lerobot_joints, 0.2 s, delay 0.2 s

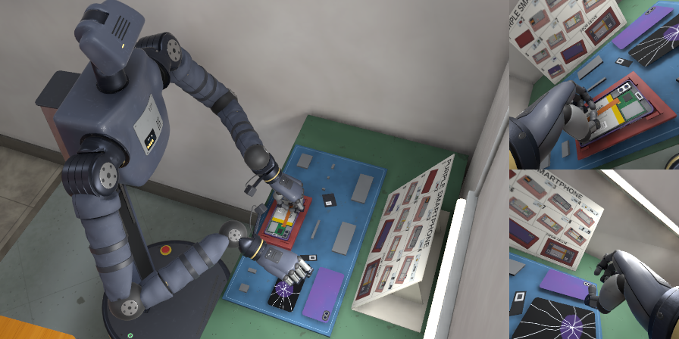R joints 19 33 -42 113 -15 -67 72, 568 -178 120, 44 4 -90, 87 -27 42, 11, tips 18 28 107, 18 66 108, 7 43 74, -10 40 66, -21 39 60. L joints 22 24 -51 110 5 -78 49, 480 72 44, 0 0 -100, -99 11 0, 0, tips 17 -39 105, 19 -55 107, 6 -43 73, -10 -41 65, -21 -39 58. Torso joints 824. Camera 719 -955 1548, -20 60 -78, 96 26 -5
{"right_j1.pos": 18.6, "right_j2.pos": 33.1, "right_j3.pos": -42.1, "right_j4.pos": 113.0, "right_j5.pos": -15.4, "right_j6.pos": -67.5, "right_j7.pos": 72.0, "right_grip.pos": 12, "right_thumb_x.pos": 17.6, "right_thumb_y.pos": 28.1, "right_thumb_z.pos": 106.5, "right_index_x.pos": 17.8, "right_index_y.pos": 65.8, "right_index_z.pos": 107.9, "right_middle_x.pos": 6.6, "right_middle_y.pos": 43.3, "right_middle_z.pos": 74.0, "right_ring_x.pos": -10.2, "right_ring_y.pos": 40.2, "right_ring_z.pos": 65.9, "right_little_x.pos": -21.5, "right_little_y.pos": 38.9, "right_little_z.pos": 59.8, "left_j1.pos": 22.1, "left_j2.pos": 24.3, "left_j3.pos": -51.0, "left_j4.pos": 109.8, "left_j5.pos": 5.4, "left_j6.pos": -78.4, "left_j7.pos": 49.0, "left_grip.pos": 0, "left_thumb_x.pos": 17.2, "left_thumb_y.pos": -39.2, "left_thumb_z.pos": 105.3, "left_index_x.pos": 18.8, "left_index_y.pos": -55.5, "left_index_z.pos": 107.5, "left_middle_x.pos": 6.2, "left_middle_y.pos": -43.2, "left_middle_z.pos": 72.8, "left_ring_x.pos": -9.6, "left_ring_y.pos": -40.7, "left_ring_z.pos": 64.7, "left_little_x.pos": -20.9, "left_little_y.pos": -38.6, "left_little_z.pos": 57.9, "t1.pos": 824.2}

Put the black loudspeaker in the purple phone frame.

{"right_j1.pos": 18.5, "right_j2.pos": 33.1, "right_j3.pos": -42.1, "right_j4.pos": 113.0, "right_j5.pos": -15.5, "right_j6.pos": -67.5, "right_j7.pos": 72.1, "right_grip.pos": 12, "right_thumb_x.pos": 17.6, "right_thumb_y.pos": 27.9, "right_thumb_z.pos": 106.5, "right_index_x.pos": 17.8, "right_index_y.pos": 65.9, "right_index_z.pos": 107.9, "right_middle_x.pos": 6.6, "right_middle_y.pos": 43.5, "right_middle_z.pos": 73.4, "right_ring_x.pos": -10.2, "right_ring_y.pos": 40.2, "right_ring_z.pos": 65.7, "right_little_x.pos": -21.6, "right_little_y.pos": 38.9, "right_little_z.pos": 59.6, "left_j1.pos": 22.1, "left_j2.pos": 24.3, "left_j3.pos": -51.0, "left_j4.pos": 110.1, "left_j5.pos": 5.6, "left_j6.pos": -78.9, "left_j7.pos": 48.9, "left_grip.pos": 0, "left_thumb_x.pos": 17.2, "left_thumb_y.pos": -37.9, "left_thumb_z.pos": 105.8, "left_index_x.pos": 18.3, "left_index_y.pos": -56.6, "left_index_z.pos": 108.0, "left_middle_x.pos": 6.2, "left_middle_y.pos": -43.4, "left_middle_z.pos": 73.3, "left_ring_x.pos": -9.7, "left_ring_y.pos": -41.0, "left_ring_z.pos": 65.3, "left_little_x.pos": -20.8, "left_little_y.pos": -38.9, "left_little_z.pos": 59.5, "t1.pos": 824.6}
